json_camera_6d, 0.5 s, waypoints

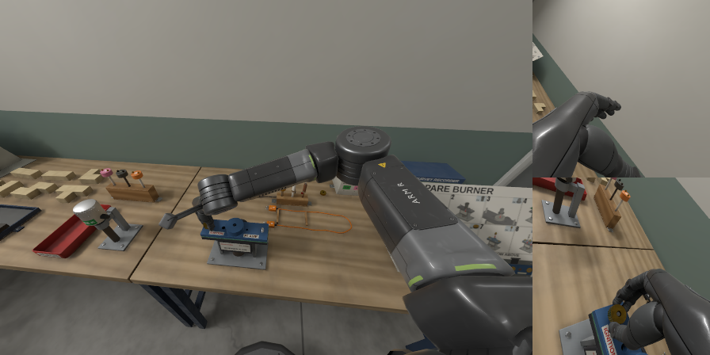R -179 141 547, -1 78 63, -62 -50 61, 21, tips 15 29 124, 24 65 125, 5 64 125, -10 43 56, -22 42 50. L -264 -133 133, 50 -48 72, 84 47 -27, 96, tips 15 12 123, 21 -106 124, 4 -106 125, -13 -107 122, -28 -104 102. Base. Head -15 38. Camera 1429, 1 -78 -63
{"right": {"position": [-0.179, 0.141, 0.547], "rotation": [-0.785, 0.382, -0.487, -0.619, -0.498, 0.607], "gripper": 0.021, "thumb": [0.015, 0.029, 0.124], "index": [0.024, 0.065, 0.125], "middle": [0.005, 0.064, 0.125], "ring": [-0.010, 0.043, 0.056], "little": [-0.022, 0.042, 0.050]}, "left": {"position": [-0.264, -0.133, 0.133], "rotation": [0.214, -0.742, -0.635, 0.841, 0.470, -0.267], "gripper": 0.096, "thumb": [0.015, 0.012, 0.123], "index": [0.021, -0.106, 0.124], "middle": [0.004, -0.106, 0.125], "ring": [-0.013, -0.107, 0.122], "little": [-0.028, -0.104, 0.102]}, "base": [0.000, 0.000, 0.000], "head": [-0.262, 0.662]}

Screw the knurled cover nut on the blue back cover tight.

{"right": {"position": [-0.181, 0.141, 0.546], "rotation": [-0.949, -0.205, 0.239, 0.315, -0.600, 0.736], "gripper": 0.006, "thumb": [0.016, 0.034, 0.123], "index": [0.024, 0.061, 0.124], "middle": [0.005, 0.062, 0.124], "ring": [-0.010, 0.043, 0.056], "little": [-0.021, 0.041, 0.051]}, "left": {"position": [-0.265, -0.133, 0.133], "rotation": [0.214, -0.742, -0.635, 0.841, 0.471, -0.266], "gripper": 0.096, "thumb": [0.015, 0.012, 0.123], "index": [0.021, -0.106, 0.124], "middle": [0.004, -0.106, 0.125], "ring": [-0.013, -0.107, 0.122], "little": [-0.028, -0.104, 0.102]}, "base": [0.000, 0.000, 0.000], "head": [-0.262, 0.662]}
